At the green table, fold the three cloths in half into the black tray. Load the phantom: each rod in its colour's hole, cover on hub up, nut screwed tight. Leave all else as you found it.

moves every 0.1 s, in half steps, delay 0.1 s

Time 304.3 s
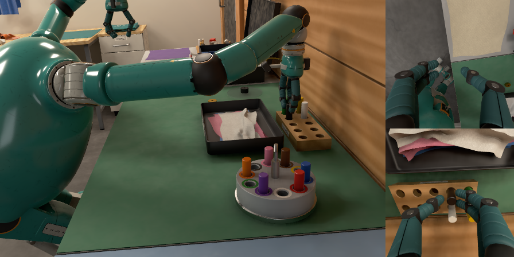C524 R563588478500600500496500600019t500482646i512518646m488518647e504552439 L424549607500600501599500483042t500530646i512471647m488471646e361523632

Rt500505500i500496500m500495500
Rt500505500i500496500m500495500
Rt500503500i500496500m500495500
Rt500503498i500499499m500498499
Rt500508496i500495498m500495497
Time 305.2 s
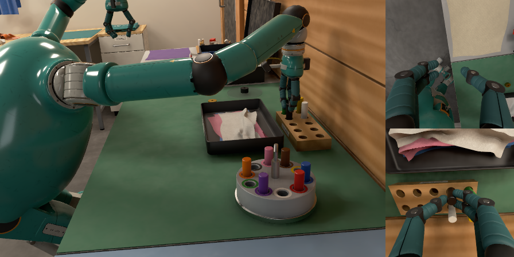C524 R563588478500600500496500600008t500488645i512514646m488512646e504552439 L424549607500600501599500483042t500530646i512471647m488471646e361523632

R500496500t500511495
R500488500
R500482500
R500476500
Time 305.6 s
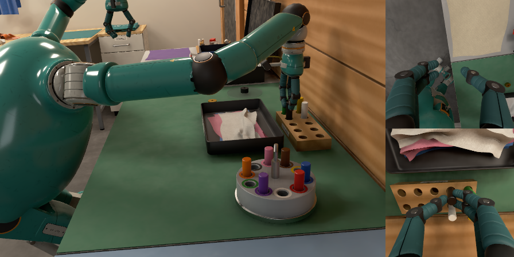C524 R563586478500600500496500600008t500488645i512514646m488512646e505551439 L424549607500600501599500483042t500530646i512471647m488471646e361523632

R500472500
R500470498
R500466490
R499464477
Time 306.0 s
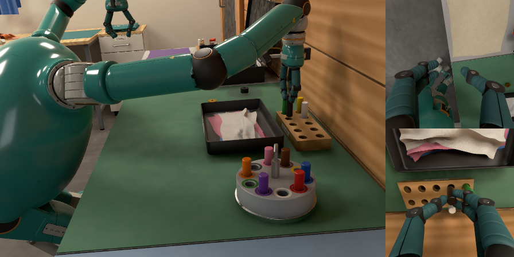C524 R563579477500600500496500600008t500488645i512514646m488512646e505548441 L424549607500600501599500483042t500530646i512471647m488471646e361523632

R498462465e488472481
R493464456e486468472
R481470447
R468480442500498500500
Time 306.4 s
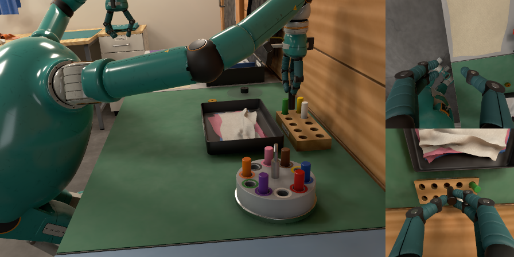C524 R561572468500600500496500600008t500488645i512514646m488512646e502543434 L424549607500600501599500483042t500530646i512471647m488471646e361523632

R458488440502496498500
R454492441502494498500
R452494440
R454496441502496502500
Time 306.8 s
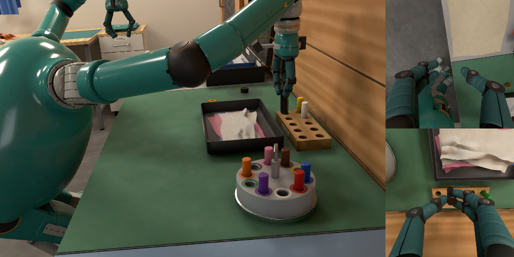C524 R551570455501600501493499600008t500488645i512514646m488512646e492540418 L424549607500600500599500483042t500530646i512471647m488471646e361523632

R453494443502494502500
R451494442
R452494440500496500500
R454494441502496500500
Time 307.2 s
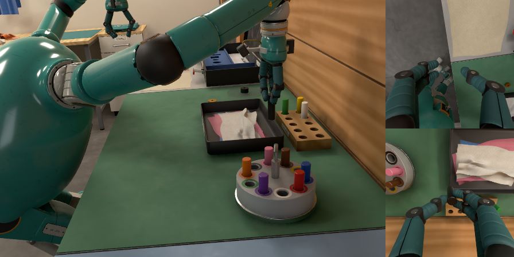C524 R542569444500600501490499599008t500488645i512514646m488512646e482535408 L424549607500600500599500483042t500530646i512471647m488471646e361523632

R454494441502496500500
R456496439502494500500e434476465
R462496438e443486471
R471498438500498500500
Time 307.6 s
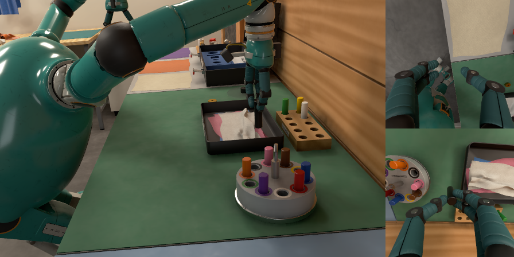C524 R530568428500600503486497599008t500488645i512514646m488512646e464527398 L424549607500600500599500483042t500530646i512471647m488471646e361523632

R480500440500498500500
R487500440500498500500
R491502441500498500500
R491502441500498500500
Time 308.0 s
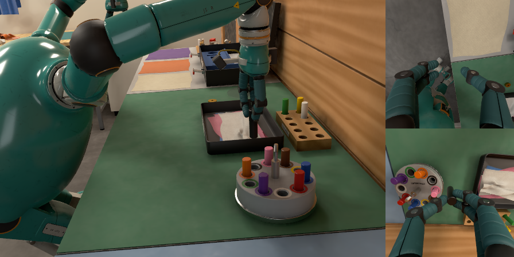C524 R527568415500600503484497599008t500488645i512514646m488512646e456525395 L424549607500600501599500483042t500530646i512471647m488471646e361523632

R491504441500498500500
R491508447
R495516466498498500500
R499524487
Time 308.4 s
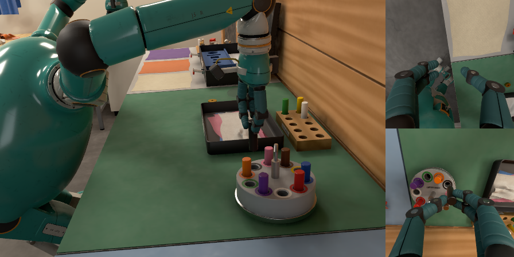C524 R525570405500600504483497598008t500488645i512514646m488512646e453525394 L424549607500600501599500483042t500530646i512471647m488471646e361523632

R500526498e497510495
R500524500e499514494
R500520500
R500514500
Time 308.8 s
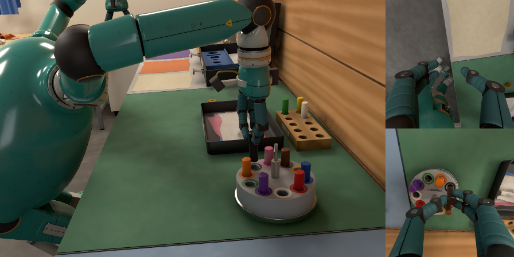C524 R525576404501600503482497598008t500488645i512514646m488512646e452527393 L424549607500600501599500483042t500530646i512471647m488471646e361523632

hold
hold
hold
R502502500502500500500
R502504500
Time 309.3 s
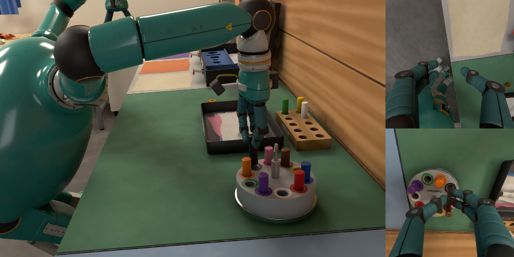C524 R525577404500600503482497598008t500488645i512514646m488512646e452527393 L424549607500600501599500483042t500530646i512471647m488471646e361523632

R502506500502500502500
R502506500
R502508500
R500508500
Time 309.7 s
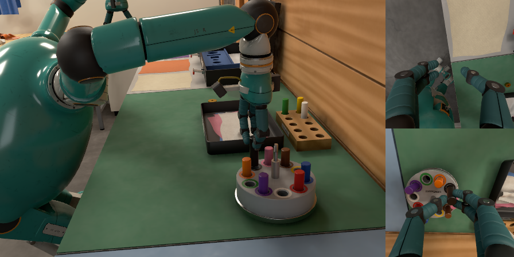C524 R525578404499600504482496598008t500488645i512514646m488512646e453527393 L424549607500600501599500483042t500530646i512471647m488471646e361523632

R498506500
R500506498
R500506498
R500506500
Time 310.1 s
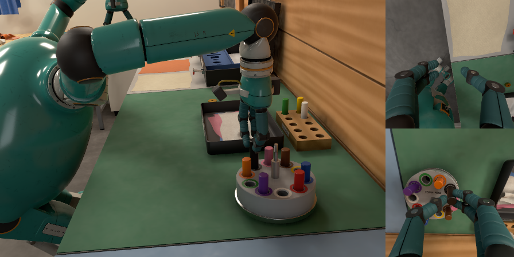C524 R525580404499600504482496598008t500488645i512514646m488512646e453527393 L424549607500600501599500483042t500530646i512471647m488471646e361523632

R500506500
R500506500
R500506500
R500508500
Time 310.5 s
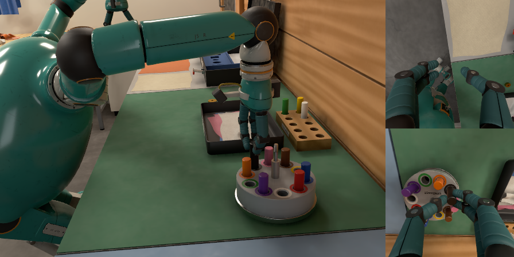C524 R525581404499600504482496598008t500488645i512514646m488512646e452527393 L424549607500600501599500483042t500530646i512471647m488471646e361523632

R500508500t500510496i500489496
R500506500
R500506500
R500506500
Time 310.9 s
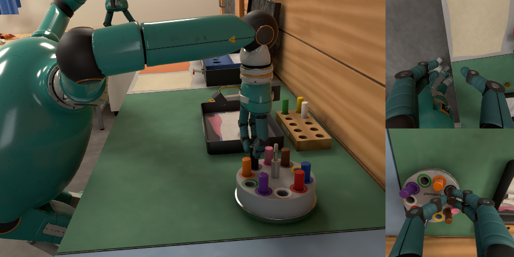C524 R525583404499600504482496598008t500488645i512513646m488512646e452527392 L424549607500600501599500483042t500530646i512471647m488471646e361523632

R500506500
R500506500
R500506500
R500508500
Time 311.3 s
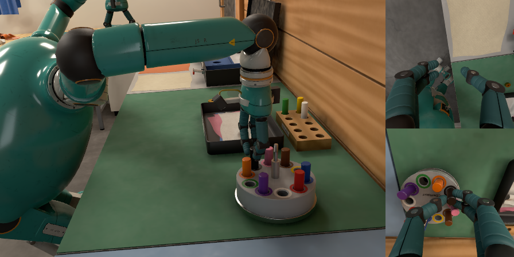C524 R525584404499600504482496598008t500488645i512513646m488512646e452527392 L424549607500600501599500483042t500530646i512471647m488471646e361523632

R500508500
R500506500
R500506500
R500506500
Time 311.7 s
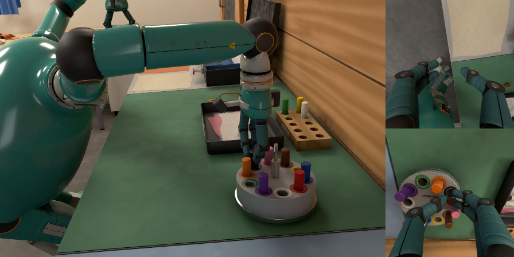C524 R525586404499600504482496598008t500488645i512513646m488512646e452528392 L424549607500600501599500483042t500530646i512471647m488471646e361523632

R500506500
R500506500
R498508500
R500500500
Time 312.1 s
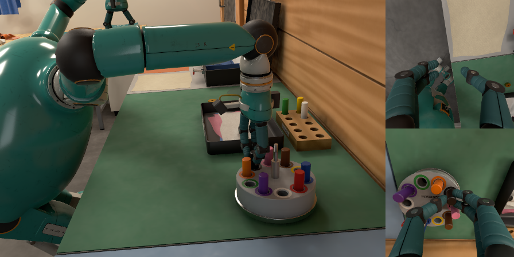C524 R525586404500600504482496598007t500488645i512513646m488512646e452528392 L424549607500600501599500483042t500530646i512471647m488471646e361523632

hold
hold
hold
hold
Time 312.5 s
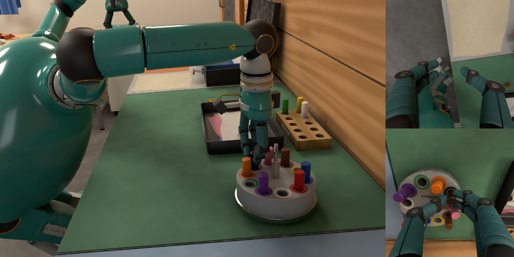C524 R525586404499600504482496598008t500488645i512513646m488512646e452528392 L424549607500600501599500483042t500530646i512471647m488471646e361523632

hold
Rt500507498i500494498m500495498
Rt500501500i500499500m500499500
Rt500499500i500501500m500501500
Rt500498500i500503500m500503500
Rt500496500i500504500m500504500
Rt500494500i500505500m500505500
Ri500505500m500505500
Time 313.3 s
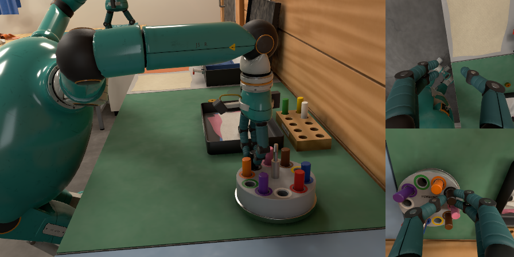C524 R525586404499600504482496598014t500484646i512516646m488515646e452528392 L424549607500600501599500483042t500530646i512471647m488471646e361523632

Ri500502500
hold
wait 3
R498494500
R498488500
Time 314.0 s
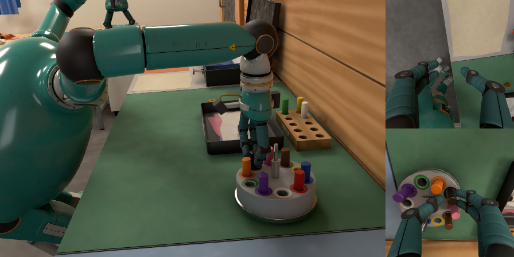C524 R525586404499600504482496598022t500480646i512519646m488519646e452528392 L424549607500600501599500483042t500530646i512471647m488471646e361523632

R500482500
R502476500
R500470500
R500462500
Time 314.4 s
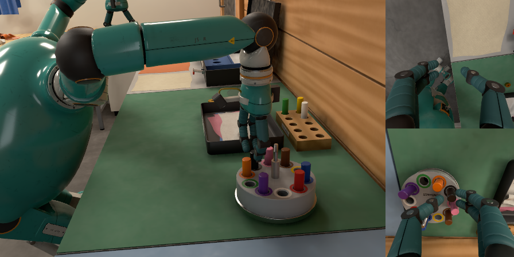C524 R525582404499600504482496598022t500480646i512519646m488519646e452527393 L424549607500600501599500483042t500530646i512471647m488471646e361523632

R500454500
R503450505
R512454519
R524466538500502502500
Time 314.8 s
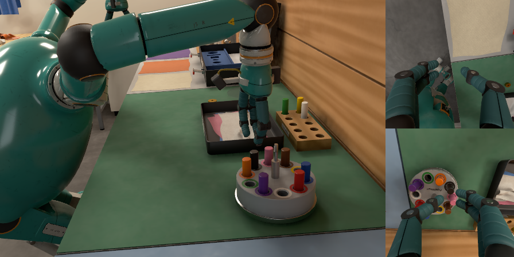C524 R526571405500600504482496598022t500480646i512519646m488519646e455526394 L424549607500600501599500483042t500530646i512471647m488471646e361523632

R535484555500504502500
R543498567500504500500
R546502572500504500500
R546502572498504500500
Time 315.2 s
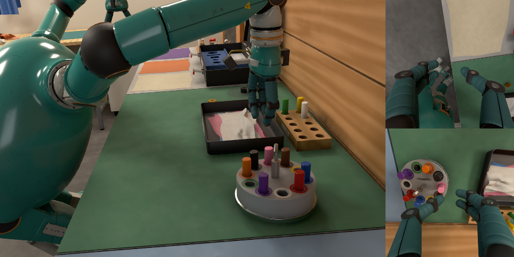C524 R534568418499600504485496599022t500480646i512519646m488519646e467528399 L424549607500600501599500483042t500530646i512471647m488471646e361523632

R546504572498504500500
R546504572500506500500
R546502572500506500500
R546502572498504500500
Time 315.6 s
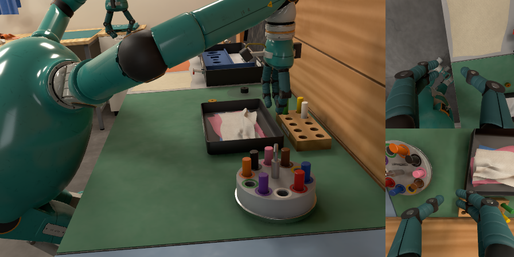C524 R544568433499600503489497599022t500480646i512519646m488519646e481534408 L424549607500600501599500483042t500530646i512471647m488471646e361523632

R544504571498504500500
R544504569
R545506567498504500500
R541508566e543514565
